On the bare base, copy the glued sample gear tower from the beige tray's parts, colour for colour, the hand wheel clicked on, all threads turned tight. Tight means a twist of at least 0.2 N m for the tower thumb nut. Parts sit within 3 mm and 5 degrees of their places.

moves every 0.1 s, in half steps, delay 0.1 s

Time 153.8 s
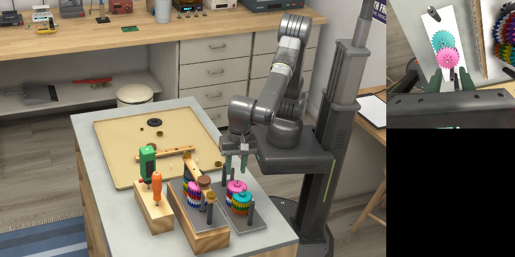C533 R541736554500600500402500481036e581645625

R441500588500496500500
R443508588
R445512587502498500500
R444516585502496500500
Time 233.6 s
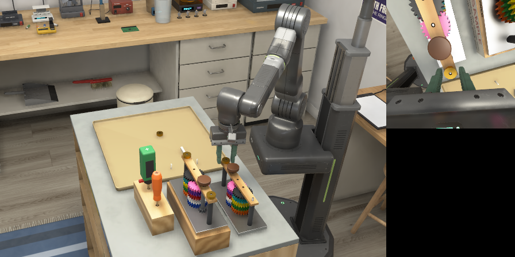C533 R535741571500600500403500476035e580642634

R498502500500398500500
R498502499500398500500
R496502499500398500500
R496502501500400500500
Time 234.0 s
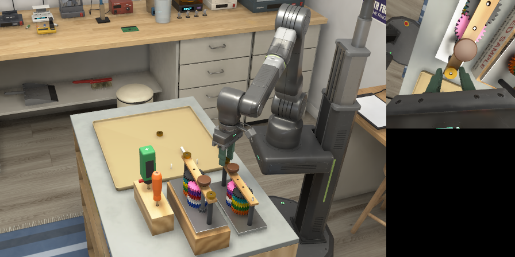C533 R536741571500600500448500415035e580642634

R498502500500400500500
R498502500500398500500
R498502500500400500500
R498502500500410500500
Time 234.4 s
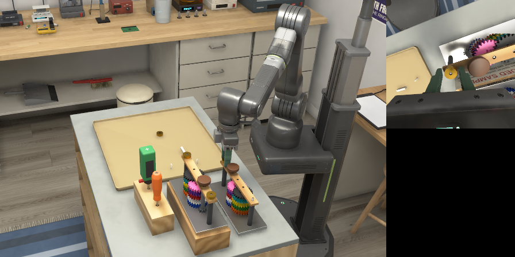C533 R536741571500600500522500403035e580642634

R498502500500428500500
R496502501500458498500
hold
hold
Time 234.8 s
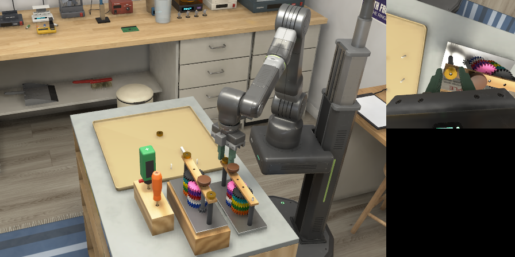C533 R536741571500600500569500427035e580642634

hold
R498500499500500500465
hold
R498502500
hold
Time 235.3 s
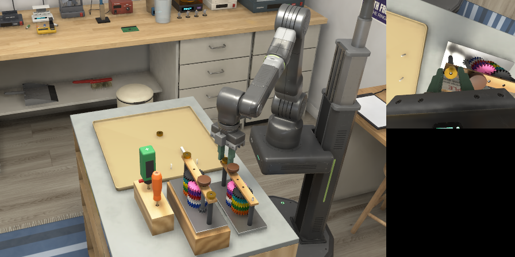C533 R535741571500600500569500428026e580642634

hold
hold
R498502500500518500500
R498502500500548500500
R498502500500574500500
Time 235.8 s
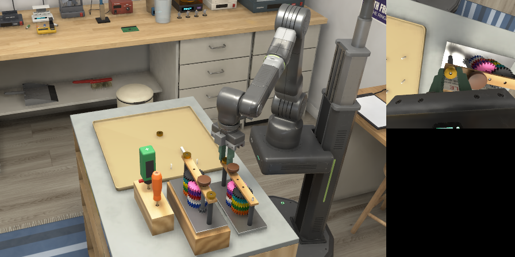C533 R535741571500600500561500421026e580642634

R498502500500592500500
R498502500500602500500
R498502500502606500500
R498502500502606500500
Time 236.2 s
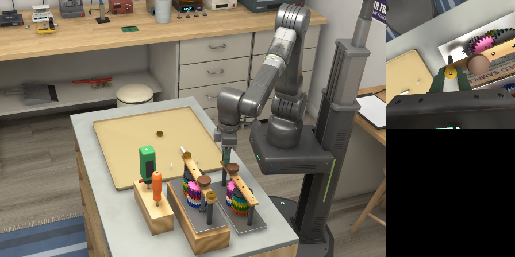C533 R535741571500600500494500400026e580641634

R498502500500606500500
R498502500500606500500
R498502500500606500500
R498502500500606500500
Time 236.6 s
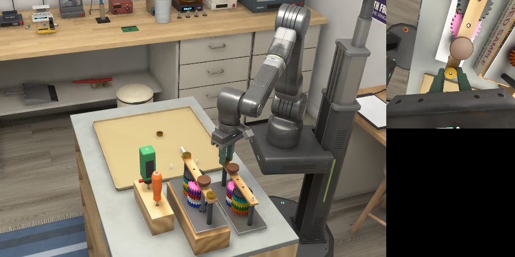C533 R535741571500600500424500435026e580641634

R498502500500606500500
R498502500500606500500
R498502500500606500500
R496502501500606500500
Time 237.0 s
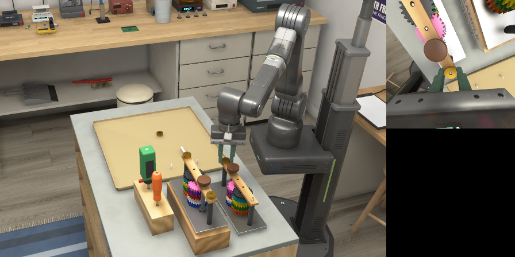C533 R536741571500600500401500511026e580641634

R496502501500606500500
R496502501500606500500
R496502501500606500500
R496502501500604500500
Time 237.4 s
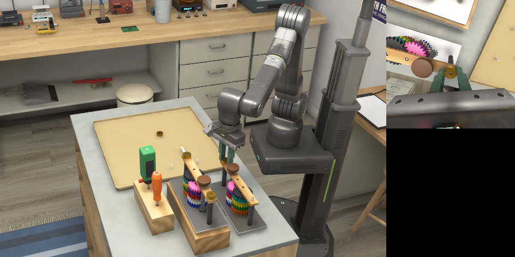C533 R536741571500600500440500580026e580641634

R496502501500604500500
R496502501500606500500
R496502501500606500500
R496502501500606500500
